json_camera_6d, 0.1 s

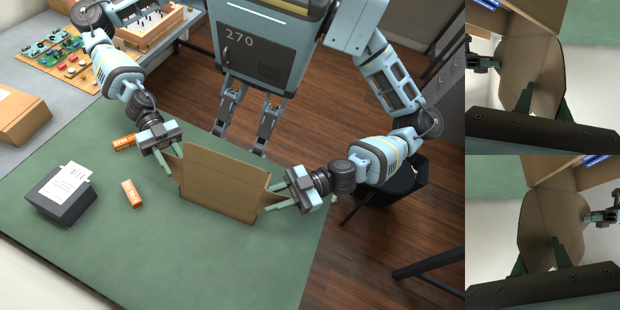R -141 32 697, 52 80 -29, 83 -40 38, 34. L 82 113 675, -95 29 -15, 32 81 -49, 31. Base. Camera 777, 12 -57 -82
{"right": {"position": [-0.141, 0.032, 0.697], "rotation": [-0.189, 0.443, 0.876, 0.830, -0.405, 0.384], "gripper": 0.034}, "left": {"position": [0.082, 0.113, 0.675], "rotation": [0.017, 0.513, 0.858, 0.323, 0.809, -0.491], "gripper": 0.031}, "base": [0.000, 0.000, 0.000]}

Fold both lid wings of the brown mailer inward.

{"right": {"position": [-0.142, 0.042, 0.694], "rotation": [-0.205, 0.447, 0.870, 0.757, -0.491, 0.431], "gripper": 0.050}, "left": {"position": [0.076, 0.121, 0.674], "rotation": [0.025, 0.526, 0.850, 0.206, 0.829, -0.520], "gripper": 0.050}, "base": [0.000, 0.000, 0.000]}
